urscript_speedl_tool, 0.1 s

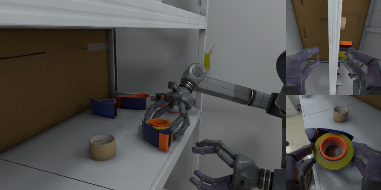R 68 349 834, -54 65 -53, -70 0 71, 100, tips 22 -60 176, 22 60 176, -22 56 176, -22 -56 175. L 176 414 695, -88 0 48, 0 -100 0, 85, tips 22 52 176, 22 -52 176, -22 -51 176, -22 51 176. Camera 1359, 0 26 97, 100 0 0

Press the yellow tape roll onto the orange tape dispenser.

speedl(in_tool([-0.011, 0.002, 0.009, -0.02, 0.01, 0.02]), a=5) # right
rq_move(111) # right
set_thumb([0.000, 0.000, 0.000]) # right
set_index([0.000, 0.000, 0.000]) # right
set_middle([0.000, 0.000, 0.000]) # right
set_ring([0.000, 0.000, 0.000]) # right
speedl(in_tool([0.001, -0.021, -0.006, 0.00, 0.00, 0.00]), a=5) # left
rq_move(112) # left
set_thumb([0.000, 0.000, 0.000]) # left
set_index([0.000, 0.000, 0.000]) # left
set_middle([0.000, 0.000, 0.000]) # left
set_ring([0.000, 0.000, 0.000]) # left
